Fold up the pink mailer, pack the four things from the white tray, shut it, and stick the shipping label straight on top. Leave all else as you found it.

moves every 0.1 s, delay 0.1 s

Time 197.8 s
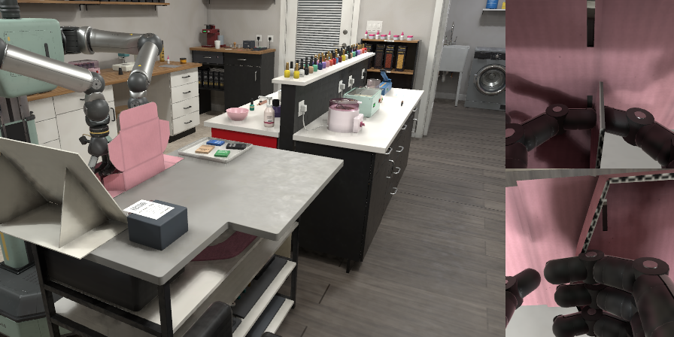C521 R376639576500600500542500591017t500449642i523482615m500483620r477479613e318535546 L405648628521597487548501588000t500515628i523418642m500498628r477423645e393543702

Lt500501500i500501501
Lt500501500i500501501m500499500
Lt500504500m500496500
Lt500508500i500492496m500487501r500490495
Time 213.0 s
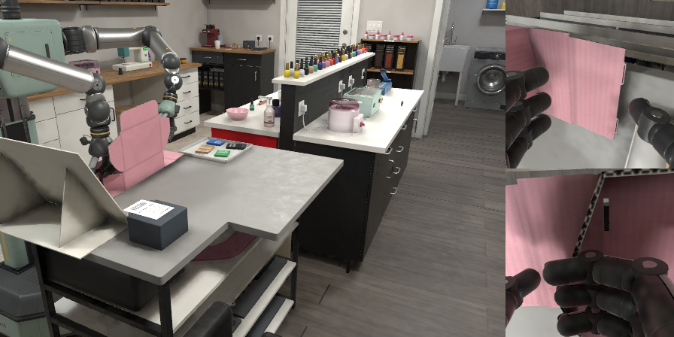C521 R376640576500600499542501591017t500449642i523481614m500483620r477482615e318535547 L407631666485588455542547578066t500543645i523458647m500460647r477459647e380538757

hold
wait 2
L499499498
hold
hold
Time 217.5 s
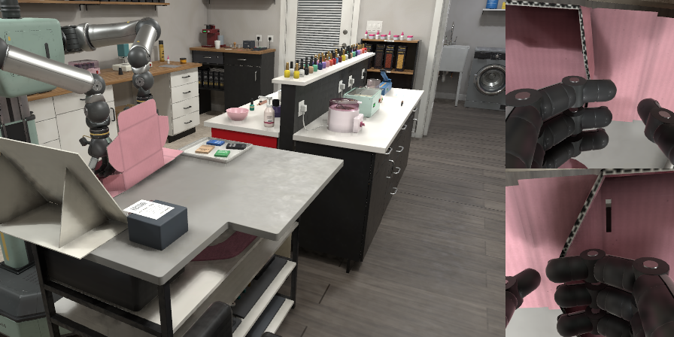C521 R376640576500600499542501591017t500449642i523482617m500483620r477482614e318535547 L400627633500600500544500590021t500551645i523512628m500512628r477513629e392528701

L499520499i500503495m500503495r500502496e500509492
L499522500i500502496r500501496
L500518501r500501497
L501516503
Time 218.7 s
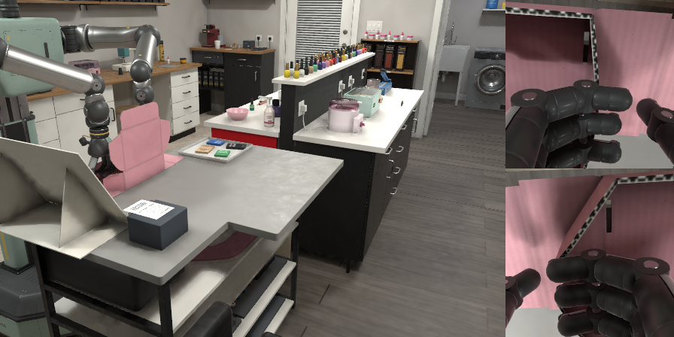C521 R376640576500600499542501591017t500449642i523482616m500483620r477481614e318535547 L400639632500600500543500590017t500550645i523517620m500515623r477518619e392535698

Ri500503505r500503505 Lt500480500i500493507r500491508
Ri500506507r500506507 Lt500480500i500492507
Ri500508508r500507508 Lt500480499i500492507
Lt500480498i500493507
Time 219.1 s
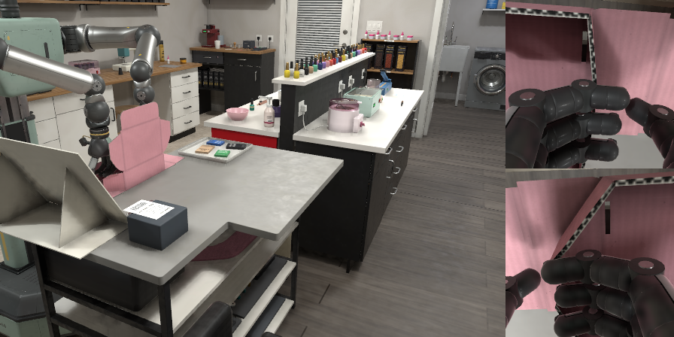C521 R376641576500600499542501591017t500449642i523481616m500483620r477480614e318535547 L400639633501600499543500590000t500532645i523515621m500515623r477515621e392535699

Lt500482497i500494506r500494506
Lt500486497i500495506r500495506
Lt500491497i500496505r500496505
hold
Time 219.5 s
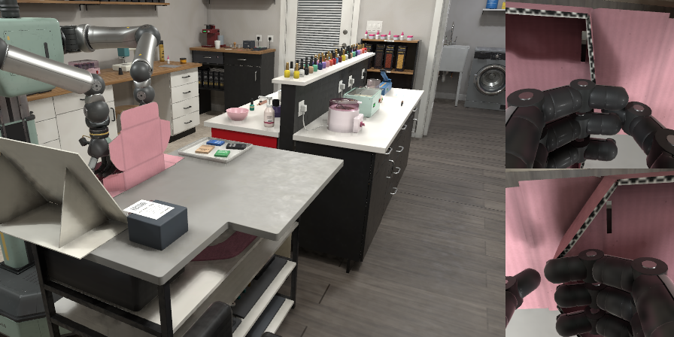C521 R376640576500600499542501591017t500449642i523482616m500483620r477481615e318535547 L400639633501600499544500590000t500517642i523515621m500515623r477515620e392535699

hold
R501499503
R502493503
R503489504501501500500
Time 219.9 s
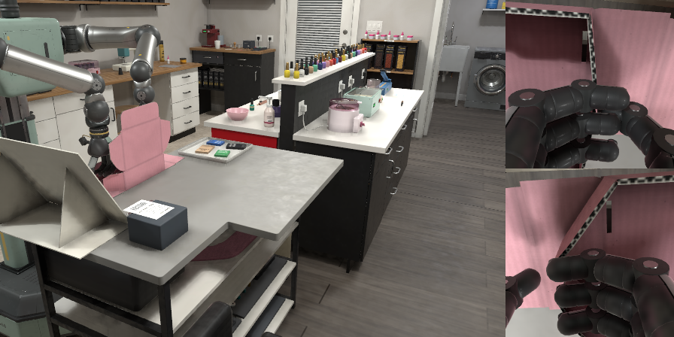C521 R376639576500600500542500591017t500449642i523485620m500483620r477484618e318534547 L400639633501600499544500590000t500516642i523516621m500514623r477517620e392535699

R502488502i500498498r500500502
R499489498i500496496
R497491494r500497498
R498495495i500498499
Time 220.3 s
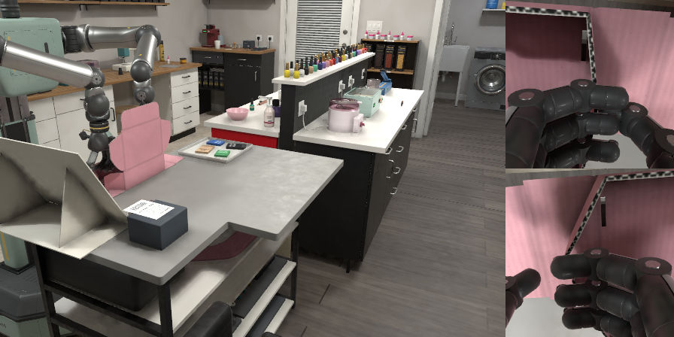C521 R376634575500600500543500590017t500449643i523483619m500483620r477484620e317532546 L401639633501600499544500590000t500516642i523515621m500514623r477517619e392535699

hold
hold
hold
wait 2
R497496493500500499500t500487502i500544527m500544526r500544527
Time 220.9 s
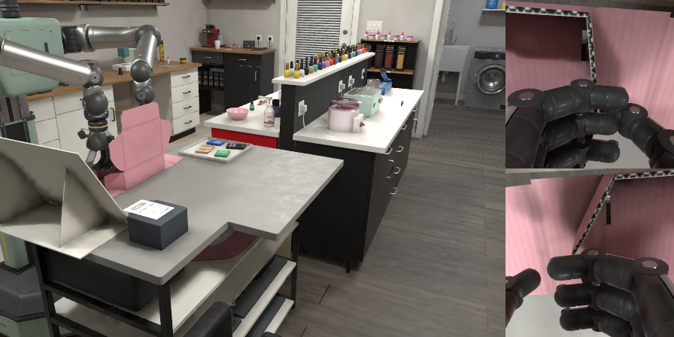C521 R376634575500600500543500590017t500449642i523483619m500483620r477483619e317532546 L401639633501600499544500590000t500517642i523515621m500514623r477517619e392535699

R494492487501500498500t500490502m500544526
R493490484501500498500t500496502m500539521
R493490485501500498500t500501501
R493490485501500498500
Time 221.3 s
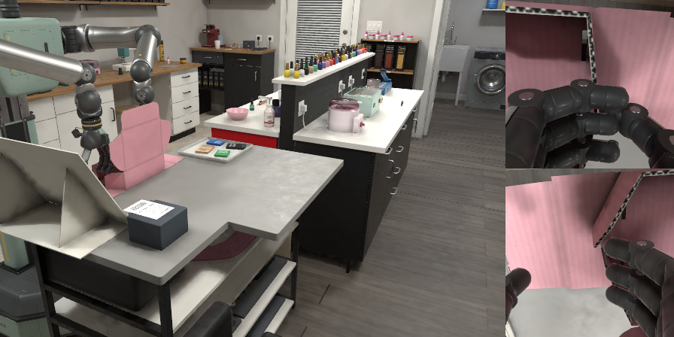C521 R373630569503600501543497590067t500441645i523525646m500525646r477525646e310530540 L401639633501600499544500590000t500517642i523516621m500514623r477517619e392535699

R493491485501500498500t500504500
R493494485502500498500t500506499
R493498485503500498500t500509499e484498489
R493503485504500498500t500511499
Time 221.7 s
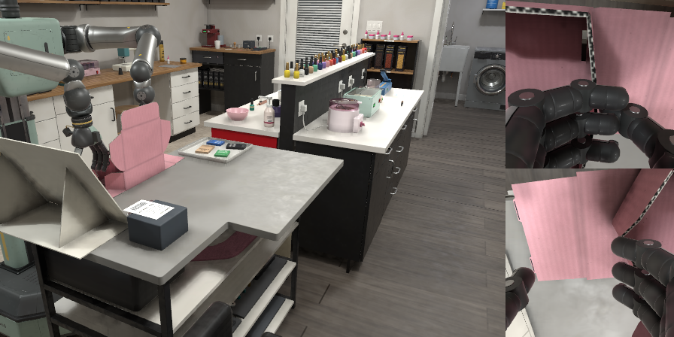C521 R370628562506600504543493590063t500446645i523526646m500527647r477527646e303528534 L401639633501600499544500590000t500517642i523516621m500514623r477517619e392535699

R494509486505500498500t500512500
R496521491504500498500t500513500
R499531498503500499500t500513500
R501533504t500512500
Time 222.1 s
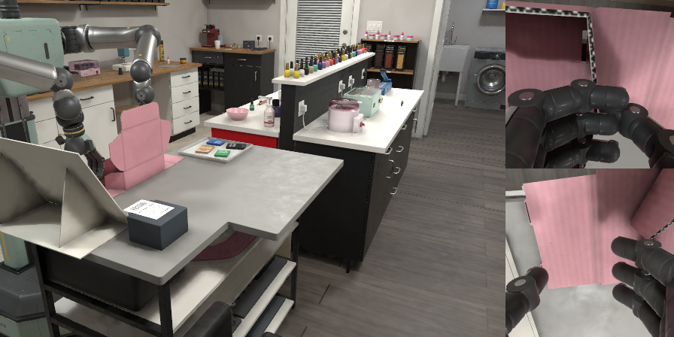C521 R368636558509599510543487590050t500459645i523526646m500527647r477527646e298534531 L401639633501600499544500590000t500517642i523516621m500514623r477517619e392535699

R503527508t500512500
R506517515t500502500i500499500m500499500r500499500
R510506521500500499500t500507498i500496499m500495499r500495499e514504510
R512501524t500502500i500501500m500501500r500501500e517499511
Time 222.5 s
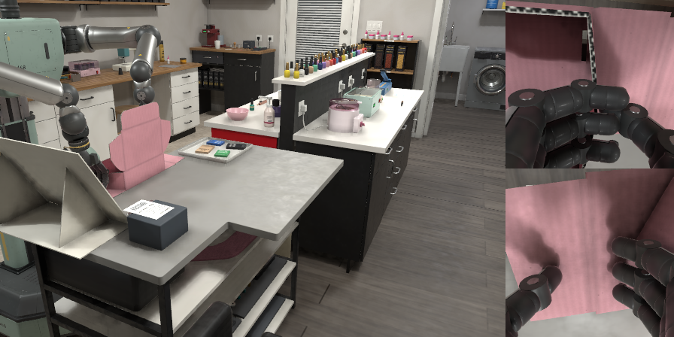C521 R371644565509599511542486590039t500468644i523524646m500524646r477525646e303539534 L401639633501600499544500590000t500517642i523516621m500514623r477517619e392535699

R512500525t500501500i500501500m500501500r500501500e517502512
R510499523t500506500i500499500m500499500r500499500e515502511
R509499521t500511498i500497499m500495499r500495499e514503510
R509500520t500510498m500496499r500496499e514503511
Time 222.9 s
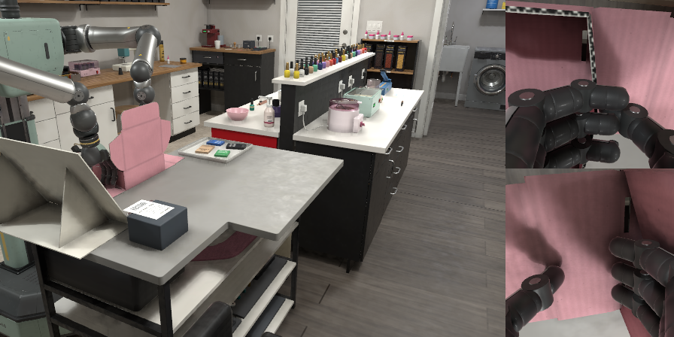C521 R376644575509599511542486590031t500474644i523523645m500523646r477523646e309539538 L401639633501600499544500590000t500517642i523516621m500514623r477517619e392535699

R508501518t500499501i500504501m500503501r500504501
R505500511i500507502m500505501r500507502
Ri500507502r500507502
Ri500505501r500505501
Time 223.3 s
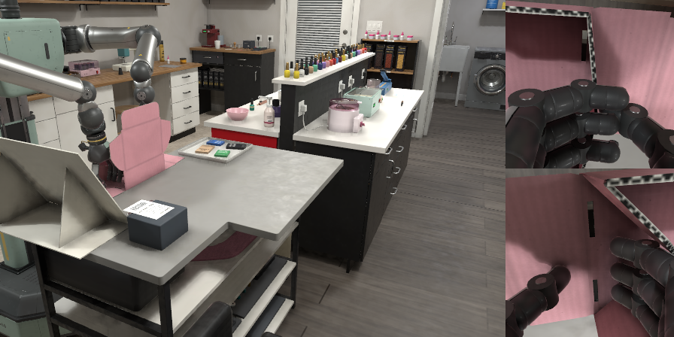C521 R378644579509599511542486590036t500473645i523527647m500526647r477527647e312540541 L401639633501600499544500590000t500517642i523516621m500514623r477517619e392535699

hold
R500500499r500502500
R497500494
R495500489
